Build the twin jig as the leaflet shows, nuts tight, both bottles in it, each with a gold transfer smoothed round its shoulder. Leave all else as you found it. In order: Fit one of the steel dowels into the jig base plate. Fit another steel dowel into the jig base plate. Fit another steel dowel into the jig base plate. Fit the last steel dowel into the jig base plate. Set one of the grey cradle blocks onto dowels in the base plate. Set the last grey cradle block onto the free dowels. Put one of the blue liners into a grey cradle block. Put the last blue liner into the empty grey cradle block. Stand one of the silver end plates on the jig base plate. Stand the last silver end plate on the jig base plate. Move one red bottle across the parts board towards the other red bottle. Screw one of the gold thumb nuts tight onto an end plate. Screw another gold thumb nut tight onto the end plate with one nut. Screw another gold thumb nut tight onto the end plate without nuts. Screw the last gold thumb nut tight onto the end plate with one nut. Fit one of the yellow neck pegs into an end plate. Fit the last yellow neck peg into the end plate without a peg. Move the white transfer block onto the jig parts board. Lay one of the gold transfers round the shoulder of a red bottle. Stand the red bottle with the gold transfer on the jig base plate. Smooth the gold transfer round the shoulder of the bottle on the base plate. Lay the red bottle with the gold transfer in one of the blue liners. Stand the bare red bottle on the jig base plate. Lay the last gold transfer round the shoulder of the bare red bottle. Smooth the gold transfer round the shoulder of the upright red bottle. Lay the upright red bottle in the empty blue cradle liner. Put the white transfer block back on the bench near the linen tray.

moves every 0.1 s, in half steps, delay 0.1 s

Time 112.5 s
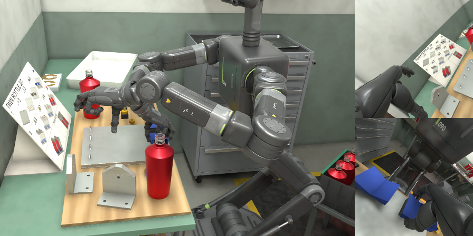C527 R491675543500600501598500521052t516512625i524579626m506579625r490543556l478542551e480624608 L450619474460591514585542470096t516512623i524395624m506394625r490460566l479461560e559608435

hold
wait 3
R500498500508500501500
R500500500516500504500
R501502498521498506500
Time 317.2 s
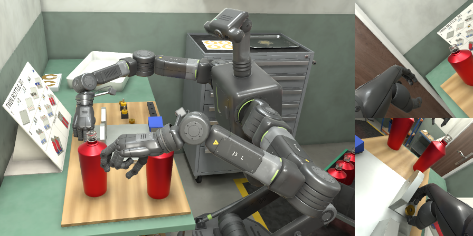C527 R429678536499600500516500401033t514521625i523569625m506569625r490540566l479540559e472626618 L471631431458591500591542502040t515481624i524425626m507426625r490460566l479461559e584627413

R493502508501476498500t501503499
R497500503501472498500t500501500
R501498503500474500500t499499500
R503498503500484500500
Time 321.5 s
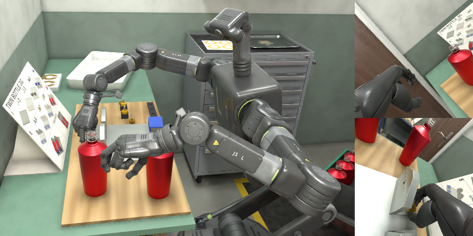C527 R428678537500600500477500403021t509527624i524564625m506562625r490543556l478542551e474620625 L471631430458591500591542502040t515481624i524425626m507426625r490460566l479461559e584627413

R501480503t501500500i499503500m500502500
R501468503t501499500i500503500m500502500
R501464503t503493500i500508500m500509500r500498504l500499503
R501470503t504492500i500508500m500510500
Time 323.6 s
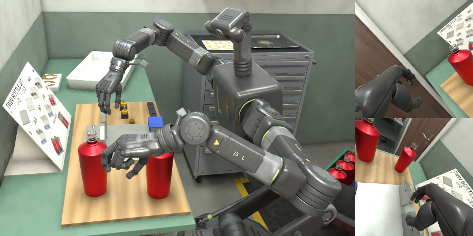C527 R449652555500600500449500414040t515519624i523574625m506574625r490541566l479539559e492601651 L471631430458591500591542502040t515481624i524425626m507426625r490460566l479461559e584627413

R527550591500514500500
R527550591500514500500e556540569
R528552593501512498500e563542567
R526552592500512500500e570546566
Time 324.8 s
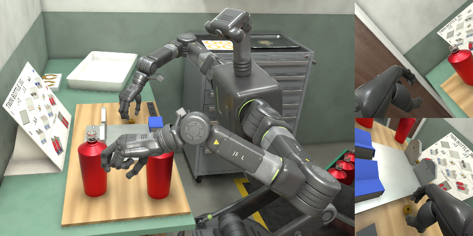C527 R460678595500600500433500426040t515519624i523574625m506574625r490541566l479539559e519622678 L471631430458591500591542502040t515481624i524425626m507426625r490460566l479461559e584627413

hold
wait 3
R502512501
R502524501499500502500
R502528501
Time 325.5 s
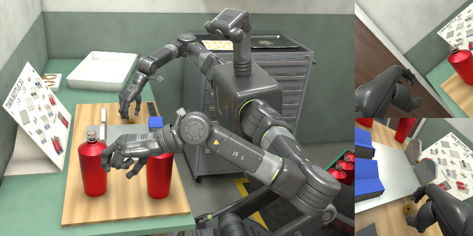C527 R460680595500600500433500426040t515519624i523574625m506574625r490541566l479539559e519622678 L471631430458591500591542502040t515481624i524425626m507426625r490460566l479461559e584627413

R500522500
R500512500
hold
hold
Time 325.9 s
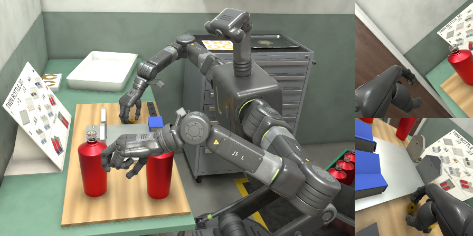C527 R460684594499600500433500426040t515519624i523574625m506574625r490541566l479539559e518623678 L471631430458591500591542502040t515481624i524425626m507426625r490460566l479461559e584627413

Rt500502500i500497500m500498500
Rt500504500i500495500m500496500
Ri500495500m500496500
Rt500503500i500495500m500496500
Rt500503500i500495500m500496500
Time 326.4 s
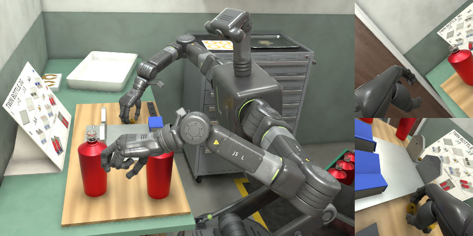C527 R460684594499600500433500426031t515523624i523568625m506569625r490541566l479539559e518623678 L471631430458591500591542502040t515481624i524425626m507426625r490460566l479461559e584627413

Rt500503500i500495500m500496500
Rt500503500i500495500m500496500
Rt500503500i500495500m500496500
Rt500499500i500500499m500496500
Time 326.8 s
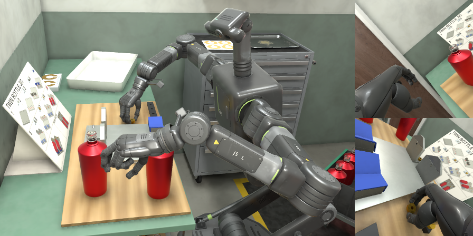C527 R460684594499600500433500426024t515525624i524563626m506564625r490541566l479539559e518623678 L471631430458591500591542502040t515481624i524425626m507426625r490460566l479461559e584627413

Ri500501499m500496500
Rm500496500
Rt500505500i500498500m500499500
Rt501513498i499494499m500497498r500500497l500501498
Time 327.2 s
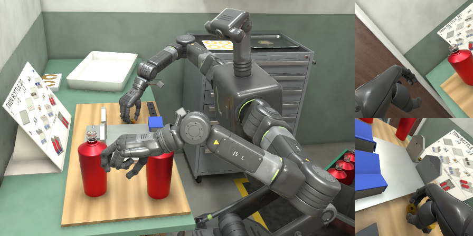C527 R460684594499600500433500426024t515524624i524564625m506561625r490541566l479539559e518623678 L471631430458591500591542502040t515481624i524425626m507426625r490460566l479461559e584627413

Rt501512498m500498498l501500497
Rm500496498r500500497l501500497
Rt500512497i499494498m500495498r500500497l501500497
R502500501t500514496i499493498m500494497r500500497
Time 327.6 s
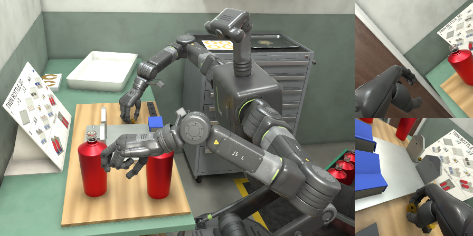C527 R460684594499600500433500426021t515527624i523563625m506562625r490540562l479539556e518623678 L471631430458591500591542502040t515481624i524425626m507426625r490460566l479461559e584627413

Rr500500497l500500498
Rr500500497l500500498
Rl500500498
Rt501513497r500501497l500501498
hold
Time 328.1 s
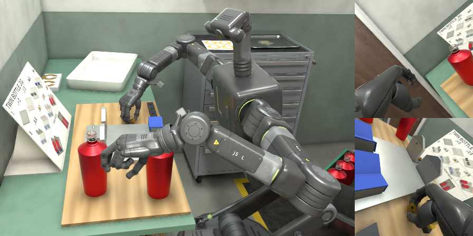C527 R460684594499600500433500426021t515527624i523563625m507562624r491540559l479539553e518623678 L471631430458591500591542502040t515481624i524425626m507426625r490460566l479461559e584627413

R500500500
Rm499494498r499501499l500501499
hold
Rt502514496i499493498m499493498r499501499l500501499
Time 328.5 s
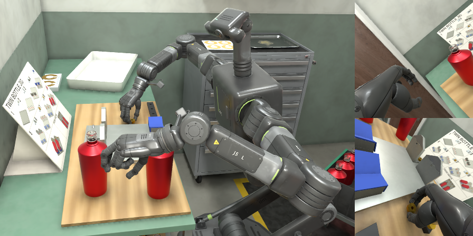C527 R460684594499600500433500426021t515527624i523563625m506562624r490542557l479541551e518623678 L471631430458591500591542502040t515481624i524425626m507426625r490460566l479461559e584627413

Rt502513496m500494498r500501499
R498488499500498500500
R496468494500496500500t501513497
R485442482500488500500
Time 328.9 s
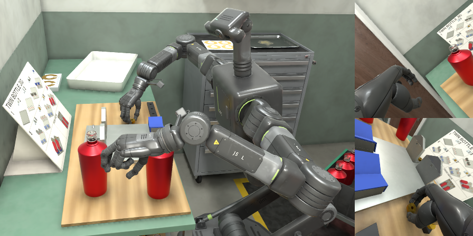C527 R460682594499600500434500425020t515527624i523563625m506562625r490543556l478541551e518622678 L471631430458591500591542502040t515481624i524425626m507426625r490460566l479461559e584627413

R472424466500478500500e464460476
R461414456500472500500t501514496e448448462
R458410451500470500500t501517495i499491497m500493497
R458408451500470500500t501519495i499490497m500492497
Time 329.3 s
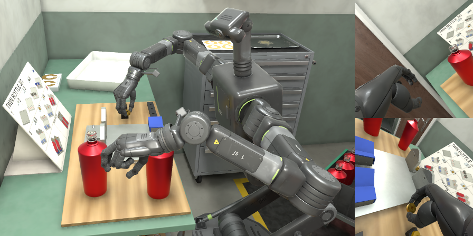C527 R454667587500600500447500415020t515527624i523563625m506562625r490543556l478541551e508613671 L471631430458591500591542502040t515481624i524425626m507426625r490460566l479461559e584627413

R460408451500470500500t501519494
R455416448498468499500m499491496
R450430439498466499500e439468429
R444452433500464500500e433472414
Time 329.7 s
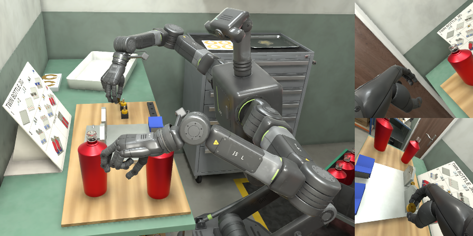C527 R444648576500600500468500405020t515528624i524563625m506562625r490543556l478541551e495606657 L471631430458591500591542502040t515481624i524425626m507426625r490460566l479461559e584627413

R439474429499462502500
R437498426499462502500
R441518429499462502500
R451542446499468502500
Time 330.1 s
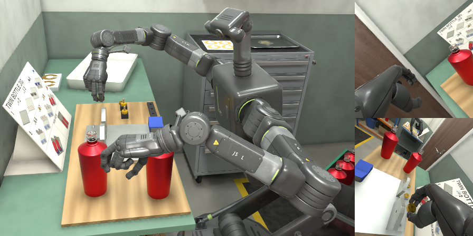C527 R431645560500600500495500400020t515528624i524563625m506562625r490543556l478541551e481606636 L471631430458591500591542502040t515481624i524425626m507426625r490460566l479461559e584627413

R472576471499476502500e466542447
R490596492499484502500e482544481
R499598502499488502500e489546496
R501578504t501516495m500492497
